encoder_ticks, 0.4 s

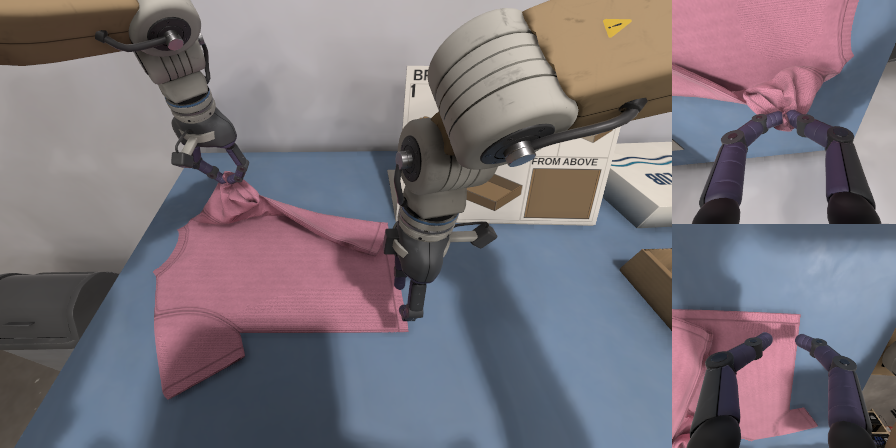R joints 130 6 -115 110 -58 27 13, 345 -97 868, 0 0 -100, -100 -1 0, 26, tips 0 -22 146, 0 21 147. L joints 123 7 -127 60 -67 31 49, 562 205 916, 22 1 -98, 8 100 2, 0, tips 0 10 143, 0 -7 142. Torso joints 374. Base. Head 0 45. Camera 118 0 1244, 70 0 -71, 0 -100 0
3526,2114,737,3295,1385,2355,2191,26,0,-22,146,0,21,147,3451,2122,602,2726,1281,2404,2609,0,0,10,143,0,-7,142,374,0,0,2048,2050,2560

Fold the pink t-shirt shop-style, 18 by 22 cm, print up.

3527,2115,737,3295,1385,2355,2191,26,0,-22,146,0,22,147,3443,2144,621,2771,1277,2378,2629,0,0,-15,128,0,27,119,374,0,0,2048,2050,2560
